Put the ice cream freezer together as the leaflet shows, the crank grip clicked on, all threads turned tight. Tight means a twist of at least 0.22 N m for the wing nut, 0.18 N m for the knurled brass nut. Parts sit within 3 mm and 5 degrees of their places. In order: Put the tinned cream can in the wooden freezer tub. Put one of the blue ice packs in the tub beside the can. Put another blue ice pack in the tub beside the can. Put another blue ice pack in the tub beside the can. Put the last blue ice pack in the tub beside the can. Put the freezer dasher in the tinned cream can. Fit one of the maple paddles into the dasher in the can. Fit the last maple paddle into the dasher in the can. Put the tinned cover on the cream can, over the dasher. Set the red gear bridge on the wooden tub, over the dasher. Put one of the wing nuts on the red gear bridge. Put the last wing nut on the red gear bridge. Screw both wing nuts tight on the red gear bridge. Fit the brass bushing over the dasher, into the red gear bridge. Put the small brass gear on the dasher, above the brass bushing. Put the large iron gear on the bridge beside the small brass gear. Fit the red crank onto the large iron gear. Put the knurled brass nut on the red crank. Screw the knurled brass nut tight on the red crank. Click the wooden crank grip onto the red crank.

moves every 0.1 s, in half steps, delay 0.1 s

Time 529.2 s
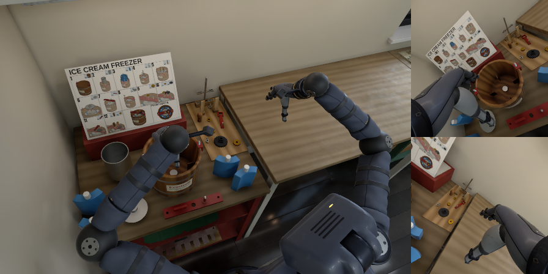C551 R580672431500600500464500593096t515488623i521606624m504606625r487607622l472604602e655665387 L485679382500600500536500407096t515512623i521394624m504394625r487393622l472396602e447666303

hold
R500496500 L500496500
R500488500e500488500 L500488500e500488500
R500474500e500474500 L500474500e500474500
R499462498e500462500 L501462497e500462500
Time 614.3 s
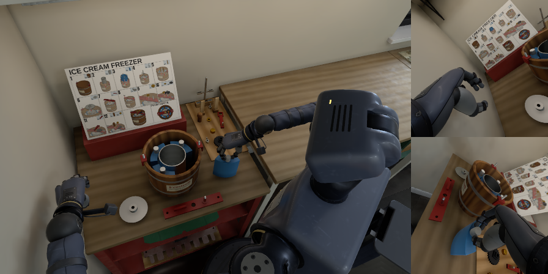C551 R540726410498600500400498499019t515529624i524563625m506563625r490540566l479539559e642673436 L422688345488594532531534411032t514476624i524430625m506429625r490460566l479461560e467646236

Rt500503500i499500500m500496500
Rt500498500m500496500
Rt500503499i500497499m500500499
Rt501508498i499493498m500498498r500501498l500501499
Rt501512497i499493498m500497498r500500497l501500497
Rm500496499l501501497
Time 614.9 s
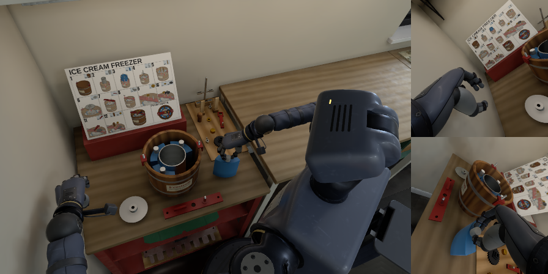C551 R540726410498600500400498499015t515531624i524562625m506560624r490541564l479539558e642673436 L422688345488594532531534411032t514476624i524430625m506429625r490460566l479461560e467646236

Rr500500497
Rr500500497l500500498
Ri499493498l500500498
Rr500500497l500500498
hold
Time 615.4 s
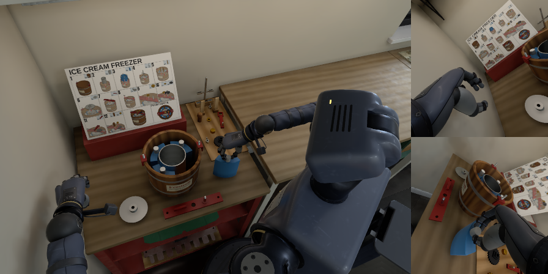C551 R540726410498600500400498499015t515531624i524561625m506559625r491540560l479539554e642673436 L422688345488594532531534411032t514476624i524430625m506429625r490460566l479461560e467646236

Rr500501497l500501498
hold
hold
Rr499501499l500501499
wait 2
R500482500r500501499l500501499
R499460496501498502500
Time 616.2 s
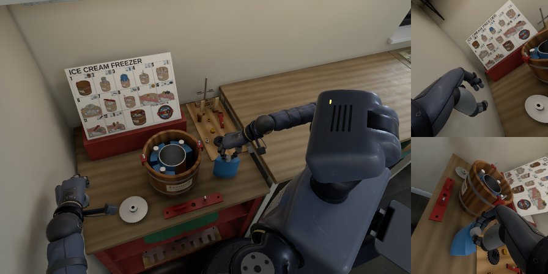C551 R540725410498600500400498499015t515531624i524561625m506559625r490542557l478541552e642672436 L422688345488594532531534411032t514476624i524430625m506429625r490460566l479461560e467646236

R494436487501486502500t502511497r500501499
R489418480500474500500t502512497i499492498m500496498
R485408475500466500500t502514496m500495498
R484408472500464500500i498491497
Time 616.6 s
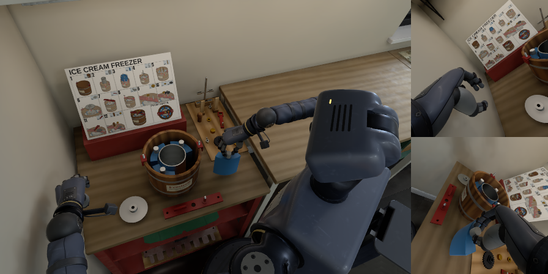C551 R539714408497600500401497490014t515531624i524561625m506559625r490543556l478542551e640669438 L422688345488594532531534411032t514476624i524430625m506429625r490460566l479461560e467646236

R484408472500464500500t502515496i498489497m500494498
R484408472500464500500
R484408472499464498500
R482410472499464498500
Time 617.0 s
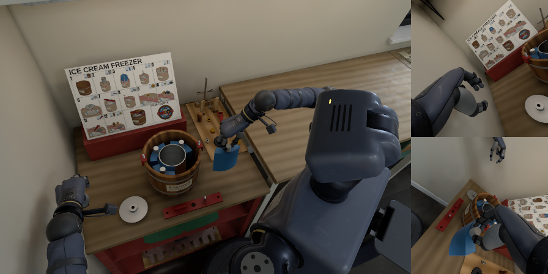C551 R535692401497600500408497460014t515531624i525561626m506559625r490543556l478542551e625667444 L422688345488594532531534411032t514476624i524430625m506429625r490460566l479461560e467646236

R475420477500462500500
R466432482500462500500
R454448488500464500500
R442460492500466500500
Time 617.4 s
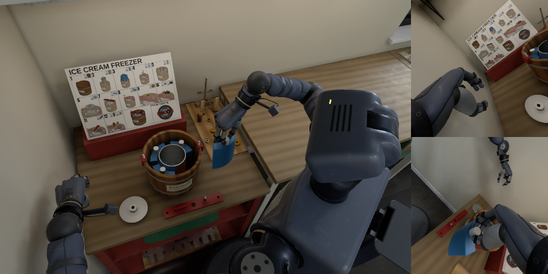C551 R530677397498600499421498439014t515531624i525561626m506559625r490543556l478542551e611666446 L422688345488594532531534411032t514476624i524430625m506429625r490460566l479461560e467646236

R428476499500464500500
R417490505500464500500
R410500509500464500500
R413506510500466500500
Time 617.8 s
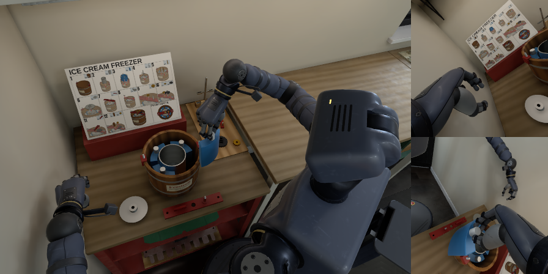C551 R515672396498600498440498420014t515531624i525561626m506559625r490543556l478542551e590665444 L422688345488594532531534411032t514476624i524430625m506429625r490460566l479461560e467646236

R431514508500474500500t503516495i497490496
R457518504501484502500
R482512502
R496502501501498502500
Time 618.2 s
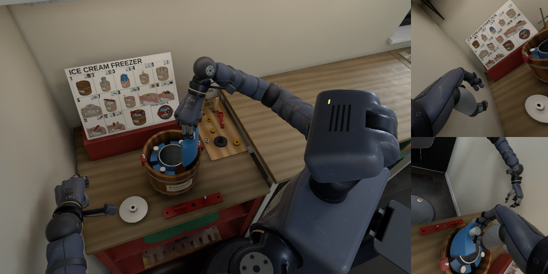C551 R500675398499600498457498410014t515531624i524561626m506559625r490543556l478542551e575665439 L421689345488594532531534411032t514476624i524430625m506429625r490460566l479461560e467646236

hold
hold
R502512499
R502526499501500502500
